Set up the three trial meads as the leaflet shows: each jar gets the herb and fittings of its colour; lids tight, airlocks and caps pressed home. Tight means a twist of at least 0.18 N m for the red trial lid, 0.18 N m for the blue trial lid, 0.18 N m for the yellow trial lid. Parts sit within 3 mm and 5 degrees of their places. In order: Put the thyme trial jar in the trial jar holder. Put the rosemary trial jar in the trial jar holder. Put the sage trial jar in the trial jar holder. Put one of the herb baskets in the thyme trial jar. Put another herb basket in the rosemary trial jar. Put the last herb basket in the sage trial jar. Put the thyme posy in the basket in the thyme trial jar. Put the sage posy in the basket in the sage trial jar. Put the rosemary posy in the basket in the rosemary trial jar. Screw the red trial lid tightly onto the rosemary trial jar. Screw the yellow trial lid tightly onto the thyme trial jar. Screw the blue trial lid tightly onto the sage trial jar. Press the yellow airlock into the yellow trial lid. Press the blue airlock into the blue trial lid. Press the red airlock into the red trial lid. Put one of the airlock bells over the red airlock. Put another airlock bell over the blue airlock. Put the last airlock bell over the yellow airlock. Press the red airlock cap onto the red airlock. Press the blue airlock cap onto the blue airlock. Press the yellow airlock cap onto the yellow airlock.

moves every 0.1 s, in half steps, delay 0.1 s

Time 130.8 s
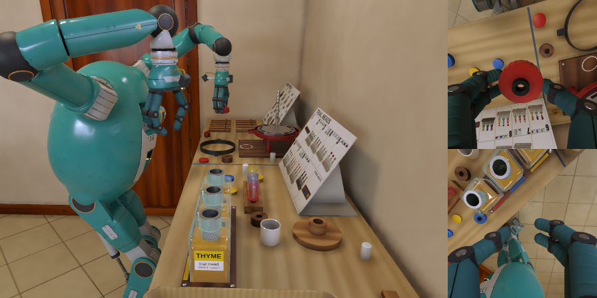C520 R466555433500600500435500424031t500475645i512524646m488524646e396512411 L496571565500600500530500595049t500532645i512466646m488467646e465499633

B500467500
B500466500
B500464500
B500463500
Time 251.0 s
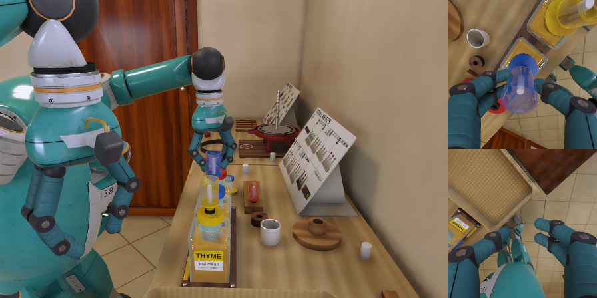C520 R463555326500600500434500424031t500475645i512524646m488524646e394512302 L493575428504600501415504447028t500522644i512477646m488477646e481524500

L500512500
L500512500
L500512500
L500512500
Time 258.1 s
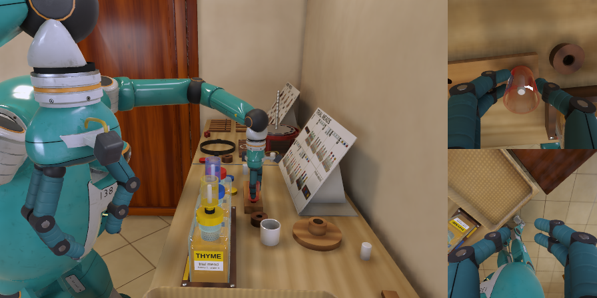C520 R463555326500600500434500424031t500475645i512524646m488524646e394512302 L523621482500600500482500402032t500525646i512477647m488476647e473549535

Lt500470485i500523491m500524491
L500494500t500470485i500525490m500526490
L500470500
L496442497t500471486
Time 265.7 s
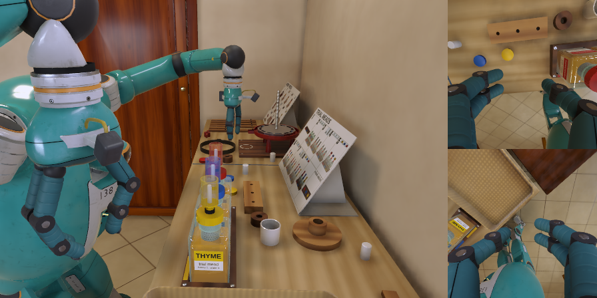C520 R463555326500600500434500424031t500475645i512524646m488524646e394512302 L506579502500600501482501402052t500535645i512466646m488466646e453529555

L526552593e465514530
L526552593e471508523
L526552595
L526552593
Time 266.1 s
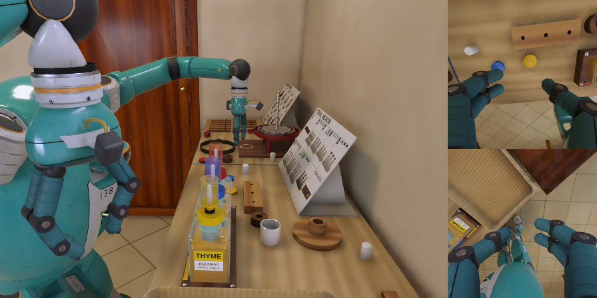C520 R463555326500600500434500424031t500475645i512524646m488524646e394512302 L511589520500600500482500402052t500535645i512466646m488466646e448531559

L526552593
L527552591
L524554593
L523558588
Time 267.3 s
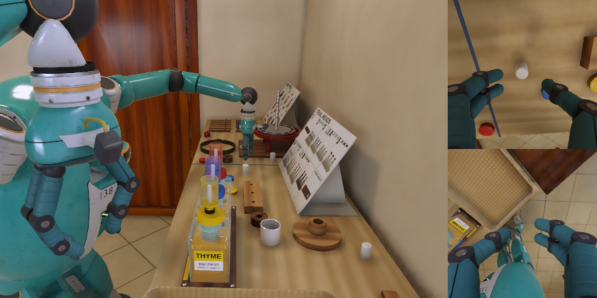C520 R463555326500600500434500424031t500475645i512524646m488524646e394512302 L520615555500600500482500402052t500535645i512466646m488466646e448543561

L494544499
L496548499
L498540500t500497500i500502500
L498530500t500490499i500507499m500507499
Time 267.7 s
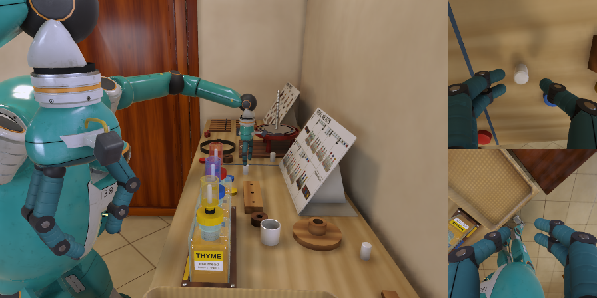C520 R463555326500600500434500424031t500475645i512524646m488524646e394512302 L520623555500600500482500402045t500532645i512469646m488470646e448546561

L500520500t500498500i500501500m500502500
Lt500493499i500506499m500506499
Lt500504501i500498501m500497501
L500500500
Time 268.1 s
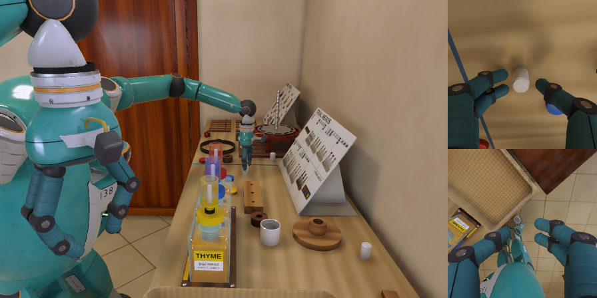C520 R463555326500600500434500424031t500475645i512524646m488524646e394512302 L520627555500600500482500402034t500526644i512474646m488475646e449548561

hold
Lt500496500i500504500m500504500
Lt500488500i500512500m500512500
Li500512500m500513500
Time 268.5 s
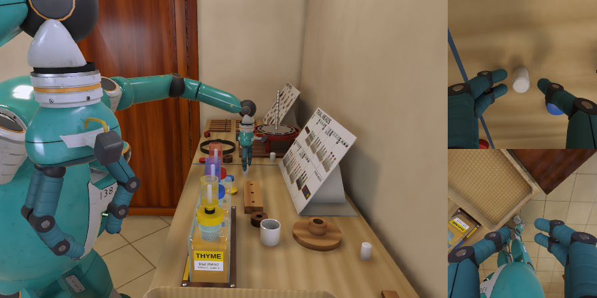C520 R463555326500600500434500424031t500475645i512524646m488524646e394512302 L520627555500600500482500402040t500529645i512472647m488472647e449548561

Lt500488500i500512500m500512500
Lt500496499i500503499m500504499
Lt500487495i500509497m500510496
Lt500478489i500515493m500518492
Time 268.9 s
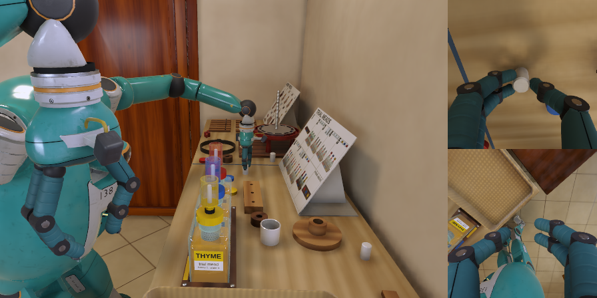C520 R463555326500600500434500424031t500475645i512524646m488524646e394512302 L520627555500600500482500402017t500518646i512484647m488483647e449548561

Lt500476488i500517492m500520491
L500494500t500477488i500518492m500521491
L500472500t500482491i500514494m500517493
L499444496
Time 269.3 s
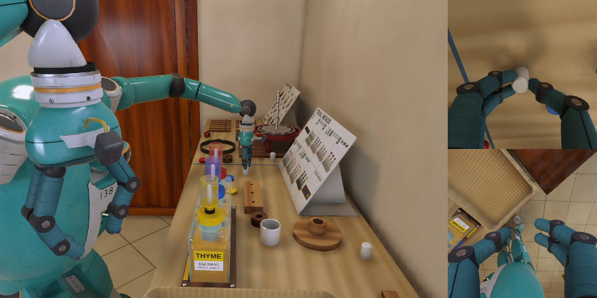C520 R463555326500600500434500424031t500475645i512524646m488524646e394512302 L520627555500600500482500402013t500515644i512485646m488484646e449548561

L494422478e487456505
L490410459
L484414438500500500500
L479426422t500479489i500517493m500519492
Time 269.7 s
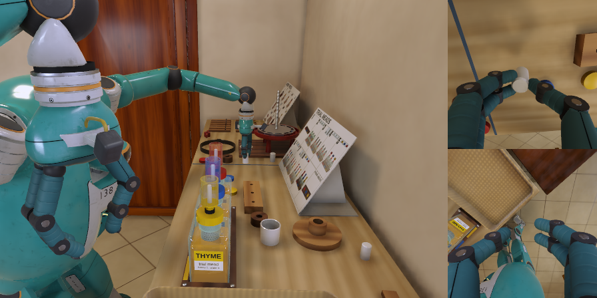C520 R463555326500600500434500424031t500475645i512524646m488524646e394512302 L518609548501600500482500402013t500515644i512485646m488485646e446538562

L476434418t500476487i500519492m500521490
L477436412t500475486i500520491m500522489
L477438412t500474485i500521490m500524489
L477440410t500476487i500520491m500522490
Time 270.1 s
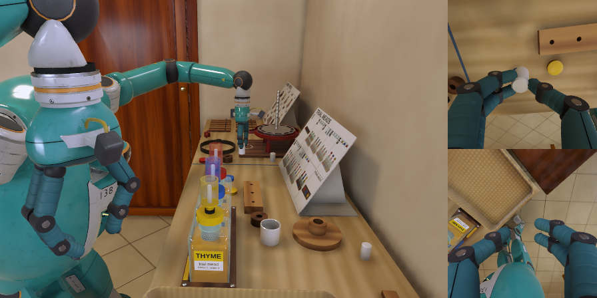C520 R463555326500600500434500424031t500475645i512524646m488524646e394512302 L514596532501600500482500402013t500515644i512485646m488485646e445534562

L475442409t500479489i500517492m500519491
L475444409t500483492i500515494m500516493
L475442409e530474471
L475444409
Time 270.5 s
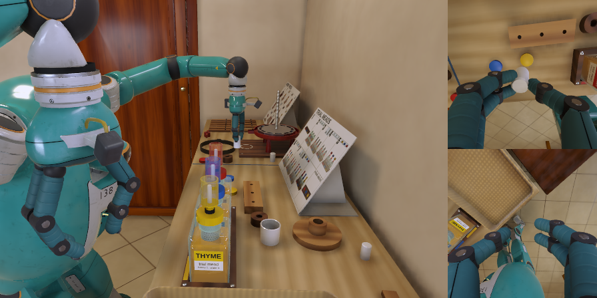C520 R463555326500600500434500424031t500475645i512524646m488524646e394512302 L508582510501600500482500402013t500515644i512485646m488485646e452528556

L476444407
L476446407
L476444407
L476444407
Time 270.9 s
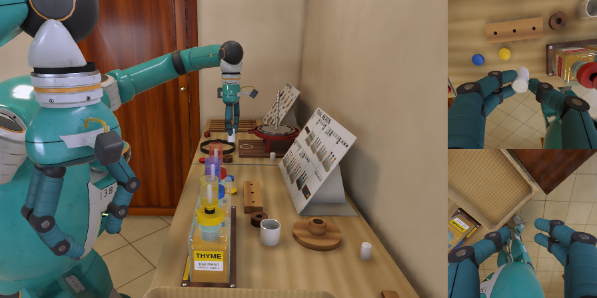C520 R463555326500600499434500424031t500475645i512524646m488524646e394512302 L503571492501600500483500402013t500515644i512485646m488485646e458525550

L474446405
L474446405
L474450405e533460427
L477458410e529464428
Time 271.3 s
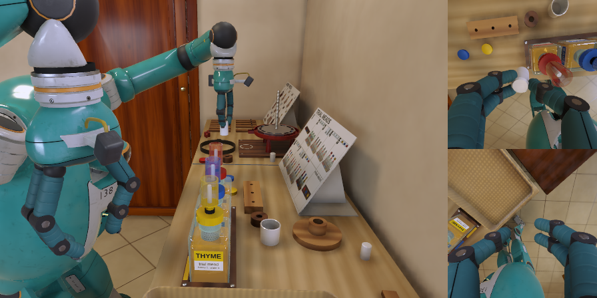C520 R463555326500600499434500424031t500475645i512524646m488524646e394512302 L498559471501600500482500402013t500515644i512485646m488485646e467519536

L481486431
L488512459
L495514483
hold
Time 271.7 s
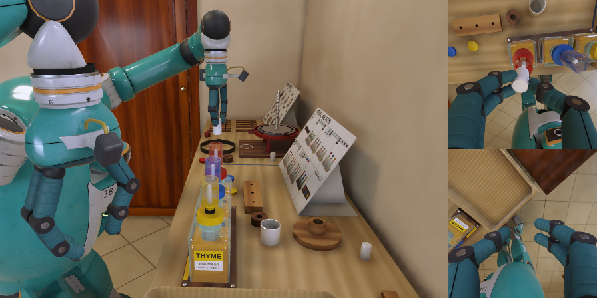C520 R463555326500600500434500424031t500475645i512524646m488524646e394512302 L494555456501600500483500402013t500515644i512485646m488485646e472515525

L500502500
hold
L500502500502500500500
L500516500505500503500
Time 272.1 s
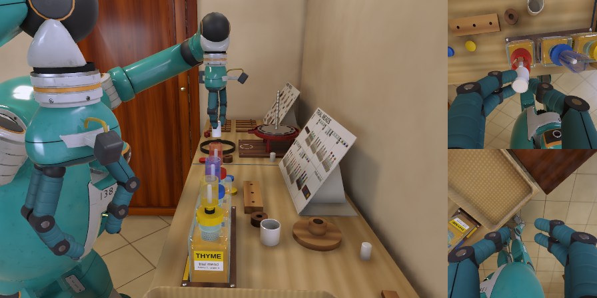C520 R463555326500600500434500424031t500475645i512524646m488524646e394512302 L494556456501600500482500402013t500515644i512485646m488485646e472515525

L498532498509500506500
L500542498509500504500
L500540498504500501500
L500532500
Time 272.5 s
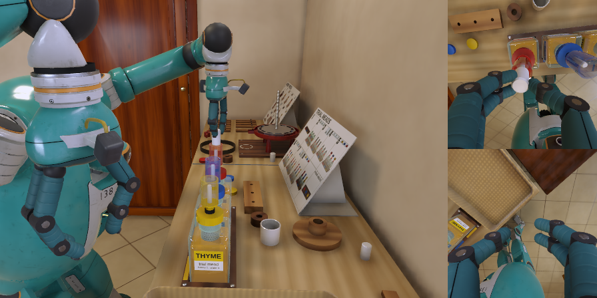C520 R463555326500600500434500424031t500475645i512524646m488524646e394512302 L494564455498600506482505402013t500515644i512485646m488485646e474518522

L500522502
L500514502
L500508500
hold
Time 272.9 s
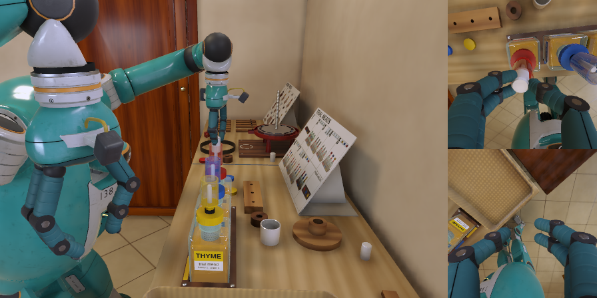C520 R463555326500600500434500424031t500475645i512524646m488524646e394512302 L494568456498600505482505402013t500515644i512485646m488485646e475520523

hold
L500500500t500486494i500511496m500513495
Lt500495499i500504499m500504499
Lt500501500i500499500m500499500
Lt500502500i500498500m500498500
Lt500503500i500497500m500497500
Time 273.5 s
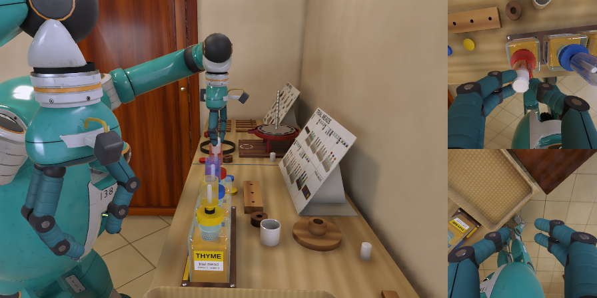C520 R463555326500600500434500424031t500475645i512524646m488524646e394512302 L494568456498600505482505402016t500516645i512485646m488484646e475520523

Lt500503500i500496500m500496500
Lt500508500i500492500m500492500
Lt500506500m500494500
hold
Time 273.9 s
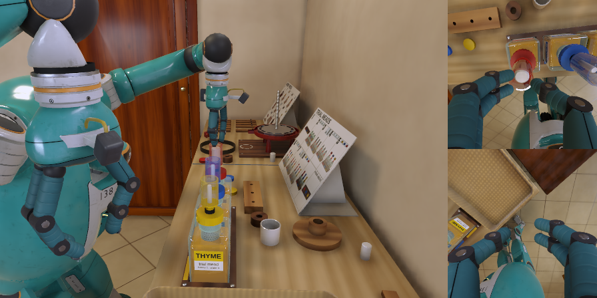C520 R463555326500600500434500424031t500475645i512524646m488524646e394512302 L494568456498600505482505402024t500521645i512480646m488479647e475520523

Lt500502501i500498501
hold
hold
hold
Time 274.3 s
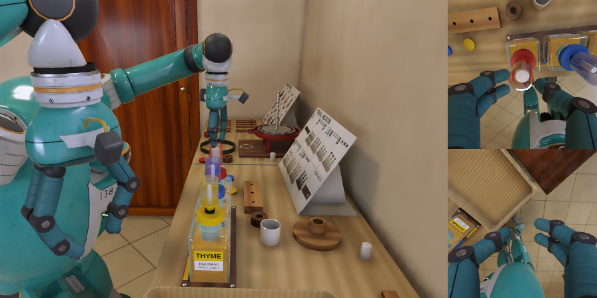C520 R463555326500600500434500424031t500475645i512524646m488524646e394512302 L494568456498600505482505402034t500526645i512475647m488475647e475520523

L500476502500492500500t500504500i500496500m500496500
L502454509500482500500
L515460538500472500500
L527484569498466500500
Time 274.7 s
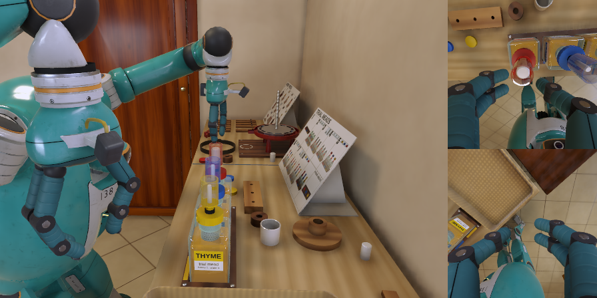C520 R463555326500600500434500424031t500475645i512524646m488524646e394512302 L494562457498600505491505400040t500529646i512472647m488472647e473517525

L534510586498464500500
L535528589500464500500e467512563
L534538586500464500500
L532538586500464498500
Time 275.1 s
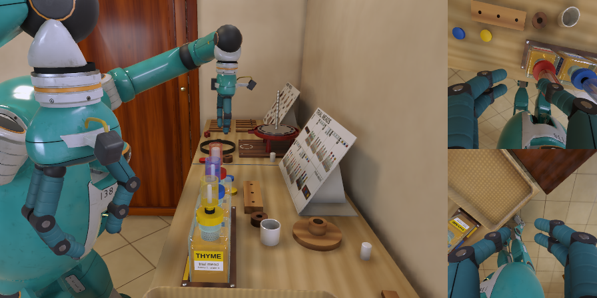C520 R463555326500600500434500424031t500475645i512524646m488524646e394512302 L500564473497600503515504401042t500530646i512471647m488471647e468519535

L532542586500462500500
L534542586500462498500
L532542584500464498500
L532542584498466498500
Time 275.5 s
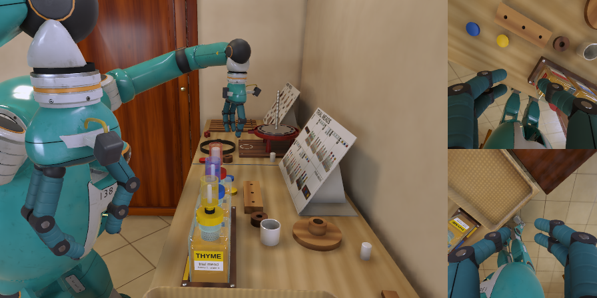C520 R463555326500600500434500424031t500475645i512524646m488524646e394512302 L507572492496600502542503409042t500530646i512471647m488471647e461524546

L532544584500464498500
L532544584500464498500
L532544582500464498500e482512519
L532546584500464498500e485510515
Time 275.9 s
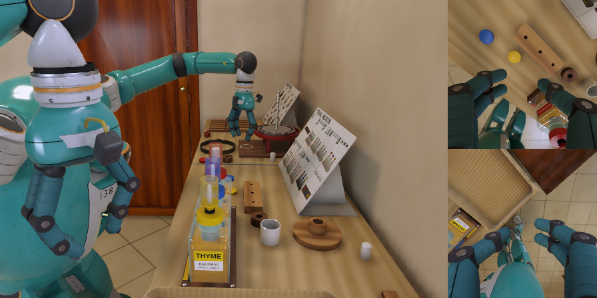C520 R463555326500600500434500424031t500475645i512524646m488524646e394512302 L514582510497600501565502424042t500530646i512471647m488471647e456528553

L532546584500464498500
L532548584500464498500
L532546582500464498500
L532546582500464498500
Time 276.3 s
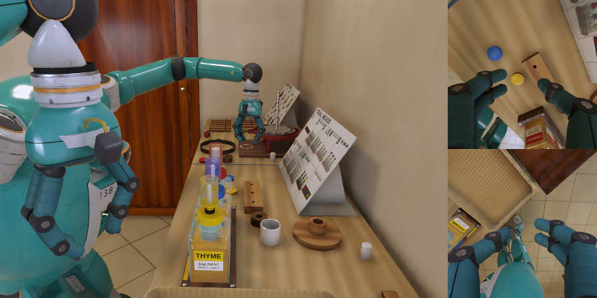C520 R463555326500600500434500424031t500475645i512524646m488524646e394512302 L522593531498600500585502447042t500530646i512471647m488471647e453533556

L532548582500464498500
L530550582500464498500
L529552577500464498500
L528556573502464498500
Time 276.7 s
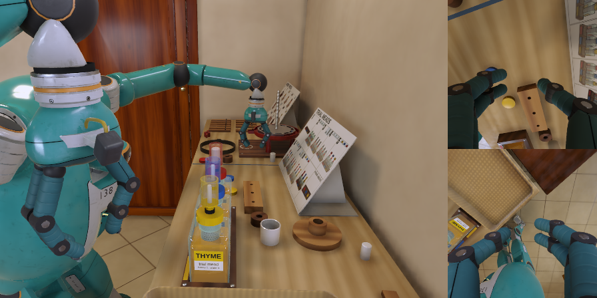C520 R463555326500600500434500424031t500475645i512524646m488524646e394512302 L529604549499600499596501473042t500530646i512471647m488471647e456539554

L521554549502470498500
L511548527502478498500
L504528511502488498500
hold
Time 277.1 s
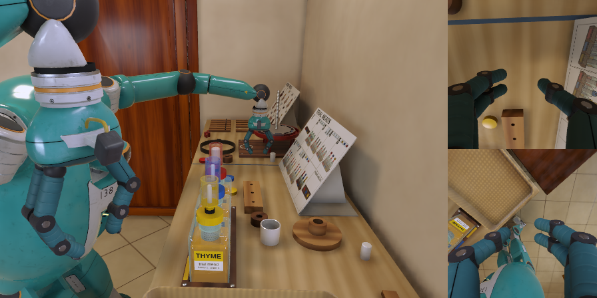C520 R463555326500600500434500424031t500475645i512524646m488524646e394512302 L532615559499600500600501492042t500530646i512471647m488471647e460545552

hold
hold
hold
B503504500
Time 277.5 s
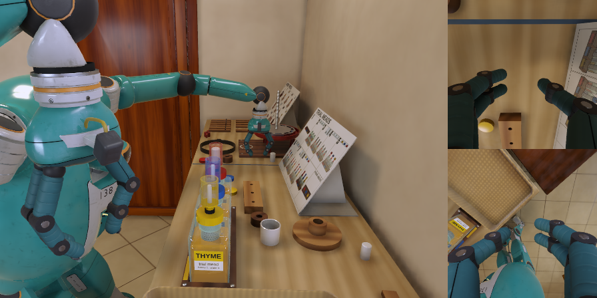C520 R463555326500600500434500424031t500475645i512524646m488524646e394512302 L532615559500600500600500493042t500530646i512471647m488471647e459545552

B507510500
L502504502 B512518501
B517524501
B521529502
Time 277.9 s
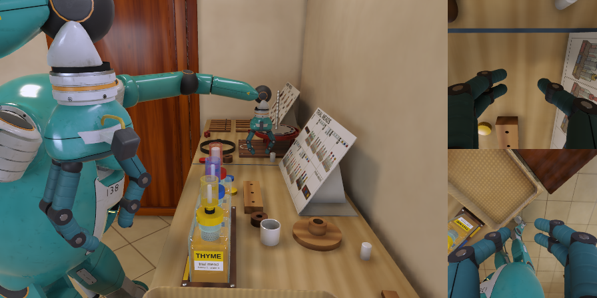C520 R467555331500600500435500424031t500475645i512524646m488524646e397512306 L536615564500600501600500493042t500530646i512471647m488471647e462545556

B522531502
B523533501
B523533501
B522531501
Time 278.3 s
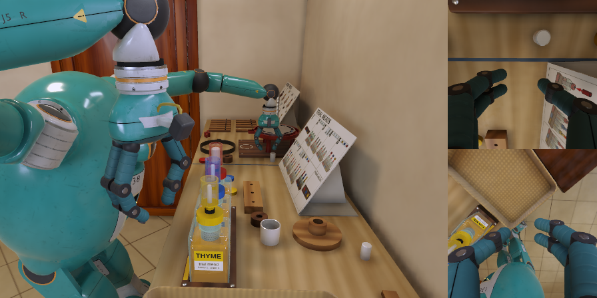C520 R478555345500600500435500424031t500475645i512524646m488524646e407512319 L545615578500600500600500494042t500530646i512471647m488471647e471545569

L500500500 B519527502
B515521501
B510514501
B505507500
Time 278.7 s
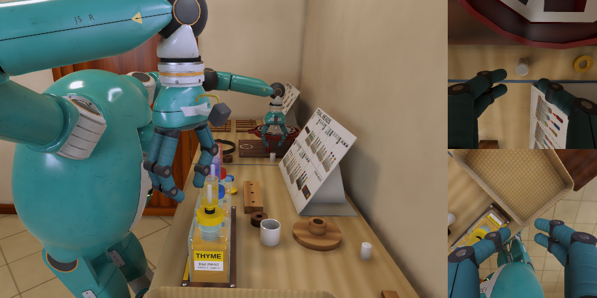C520 R487555358500600499435499424031t500475645i512524646m488524646e417512333 L553615591500600500600500494042t500530646i512471647m488471647e480545583

hold
hold
hold
hold
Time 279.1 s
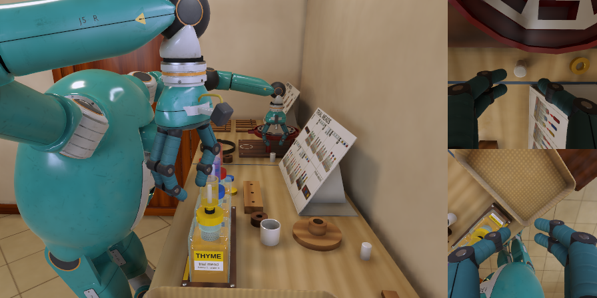C520 R487555357500600500435500424031t500475645i512524646m488524646e418512333 L553615590500600500600500494042t500530646i512471647m488471647e481545583

hold
hold
hold
L498522498
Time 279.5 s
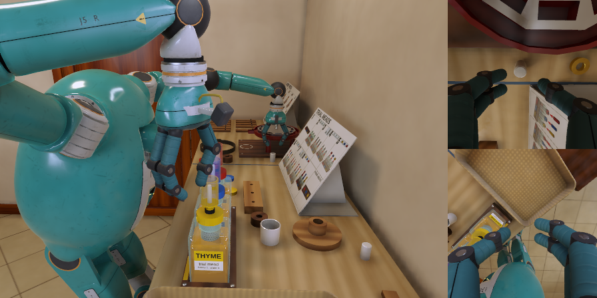C520 R487555358500600500435500424031t500475645i512524646m488524646e418512333 L554615591500600500600500494042t500530646i512471647m488471647e481545583

L496546497
L498552498
L500542500
L500528500
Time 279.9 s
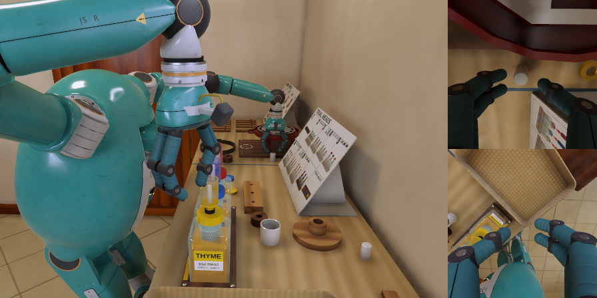C520 R487555358500600500435500424031t500475645i512524646m488524646e418512333 L553624590499600500600501494042t500530646i512471647m488471647e481548583

L500518500
hold
hold
L500500500
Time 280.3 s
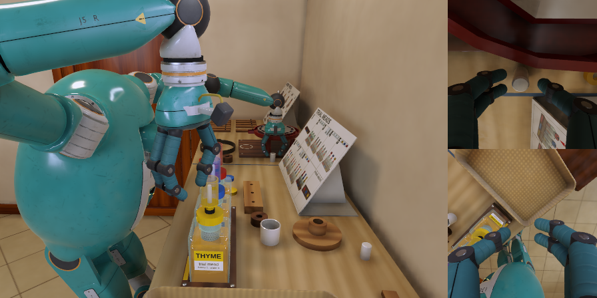C520 R487555358500600500435500424031t500475645i512524646m488524646e418512333 L553627590500600500600500494042t500530646i512471647m488471647e482551582

hold
Lt500495500i500505500m500504500
Lt500488500i500513500m500512500
Lt500487500m500512500
Lt500488500i500513500m500512500
Lt500495499i500504499m500503499
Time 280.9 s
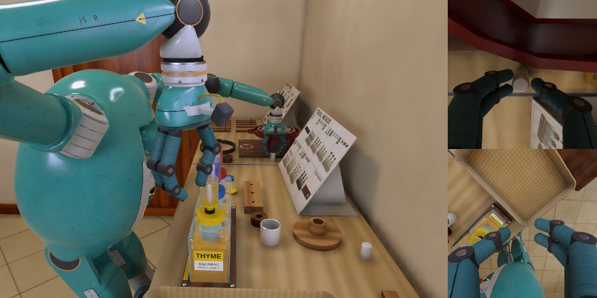C520 R487555358500600500435500424031t500475645i512524646m488524646e418512333 L553627590500600500600500494021t500519646i512482647m488481647e482550582

Lt500486494i500511496m500511496
L500496500t500476487i500519491m500519492
L500472500t500474486i500521491m500521491
L499442496t500474485i500522490m500522490
